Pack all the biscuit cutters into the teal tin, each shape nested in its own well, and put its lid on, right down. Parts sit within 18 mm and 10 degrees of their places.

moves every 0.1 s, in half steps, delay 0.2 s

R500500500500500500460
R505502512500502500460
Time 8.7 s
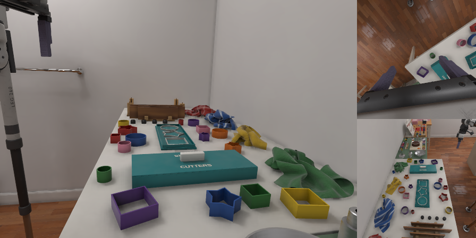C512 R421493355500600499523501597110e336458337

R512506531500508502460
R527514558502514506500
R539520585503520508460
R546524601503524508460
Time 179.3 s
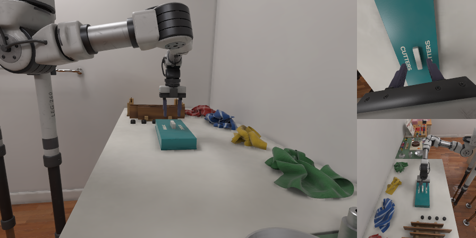C512 R494542473503600500598497518050e495470383

R466456507
R484480503498500502500
hold
hold
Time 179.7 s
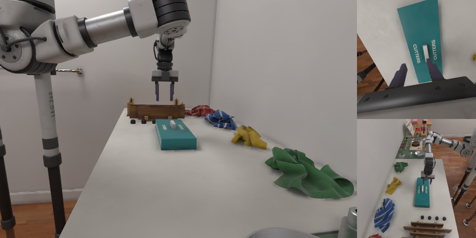C512 R486527475503600500598497518050e492462385

hold
hold
hold
hold
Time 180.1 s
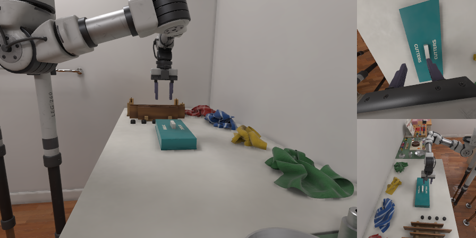C512 R485527475502600499598498518050e492461386

hold
hold
hold
hold
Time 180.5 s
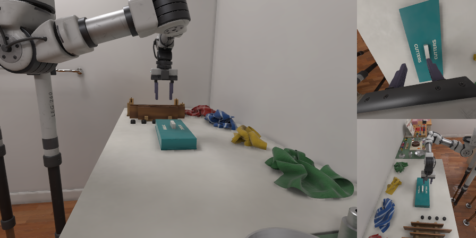C512 R485527475502600499598498518050e492462386

hold
hold
hold
hold
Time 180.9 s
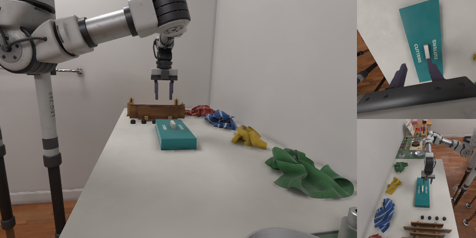C512 R485527475502600499598498518050e492462386

done
